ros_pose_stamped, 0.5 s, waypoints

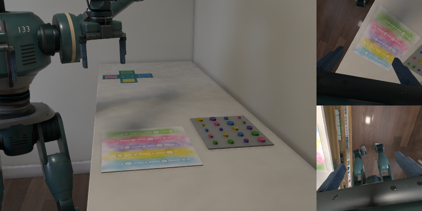R 347 -61 281, 0 0 -100, 0 -100 0, 110. L 326 262 293, 1 1 -100, -2 100 1, 110. Base. Camera 1334 -53 510, -85 42 -33, 45 90 0
right_pose: {position: {x: 0.3474, y: -0.0606, z: 0.2810}, orientation: {x: -1.000, y: 0.001, z: 0.000, w: 0.001}}
right_gripper: {position: 0.1100}
left_pose: {position: {x: 0.3262, y: 0.2621, z: 0.2929}, orientation: {x: -0.010, y: 1.000, z: 0.004, w: 0.003}}
left_gripper: {position: 0.1100}
base: {forward: 0.0000, left: 0.0000, turn_left: 0.000}

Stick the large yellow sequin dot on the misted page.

right_pose: {position: {x: 0.3473, y: -0.0606, z: 0.2810}, orientation: {x: -1.000, y: 0.000, z: 0.000, w: 0.000}}
left_pose: {position: {x: 0.3393, y: 0.3264, z: 0.2996}, orientation: {x: -0.273, y: 0.958, z: 0.046, w: 0.069}}
